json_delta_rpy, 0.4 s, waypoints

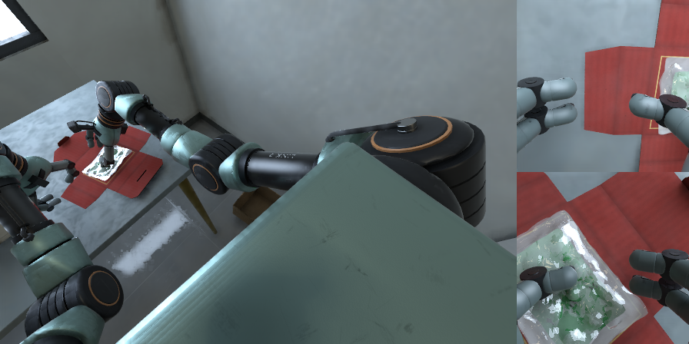R 701 55 797, 28 59 -76, 96 -19 21, 40, tips 0 -29 129, 12 28 131, -12 28 131. L 624 164 820, 19 -1 -98, 40 -91 9, 40, tips 0 29 130, 12 -28 131, -12 -28 130. Base. Camera 103 -45 1336, 37 -34 -87, -68 -74 0

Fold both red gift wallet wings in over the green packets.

{"right": {"position": {"x": 0.0, "y": -0.2, "z": -3.9}, "rotation": {"roll": -0.1, "pitch": -0.4, "yaw": 0.0}, "grip": 0.32, "thumb": {"thumb_x": 0.0, "thumb_y": -0.6, "thumb_z": 0.7}, "index": {"index_x": 0.0, "index_y": -0.1, "index_z": -0.4}}, "left": {"position": {"x": -0.1, "y": -0.1, "z": -0.2}, "thumb": {"thumb_x": 0.0, "thumb_y": 0.3, "thumb_z": 0.0}, "index": {"index_x": 0.0, "index_y": -0.3, "index_z": 0.1}, "middle": {"middle_x": 0.0, "middle_y": -0.1, "middle_z": -0.1}}, "base": {"forward": 0.6, "left": 0.1, "turn_left": 0.0}}
